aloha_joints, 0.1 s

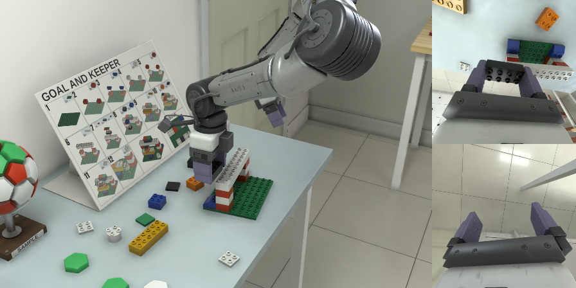R joints -48 1 3 86 25 -66 1, -100 -194 684, -37 36 -85, 37 90 22, 94. L joints 4 69 -60 121 37 -62 23, 230 353 873, 0 0 -100, -58 -82 -1, 63. Torso joints 523. Base. Camera 393 1302 1492, -16 -85 -50, -98 19 -1
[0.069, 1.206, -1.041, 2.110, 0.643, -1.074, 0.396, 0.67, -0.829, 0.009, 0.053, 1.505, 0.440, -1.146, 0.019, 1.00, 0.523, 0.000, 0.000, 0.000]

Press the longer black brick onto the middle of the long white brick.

[-0.001, 1.162, -1.059, 2.201, 0.513, -1.149, 0.550, 0.56, -0.829, 0.009, 0.053, 1.506, 0.440, -1.146, 0.019, 1.00, 0.523, 0.000, 0.000, 0.000]
